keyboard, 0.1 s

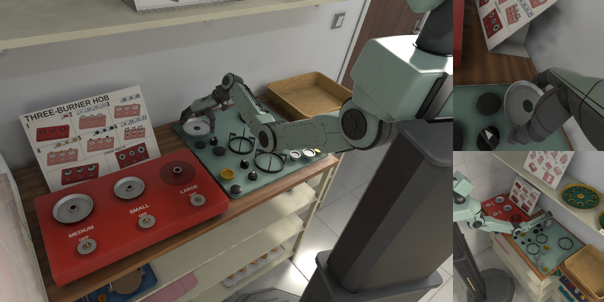R -43 856 1146, 1 100 1, -99 1 17, 115, tips 26 -1 149, 30 145 140, 4 142 148, -13 52 67. Base. Camera 909, 6 65 76, 100 -9 0

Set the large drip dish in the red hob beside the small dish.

> d10 r4 s13 x5
